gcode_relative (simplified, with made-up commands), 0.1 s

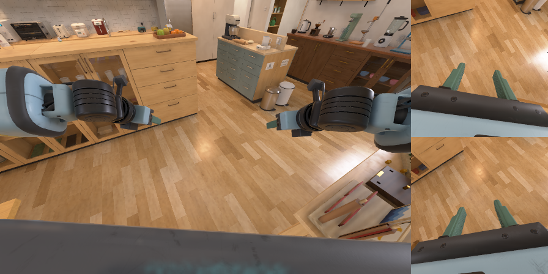R 487 -230 364, 67 9 -74, 14 -99 0, 60. L 493 228 362, 66 -9 -74, -14 -99 0, 60. Base. Head 3 45. Camera 113 5 671, 70 4 -71, 5 -100 0

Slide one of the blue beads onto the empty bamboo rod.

M100 (base) 31.6 9.8 -2.0
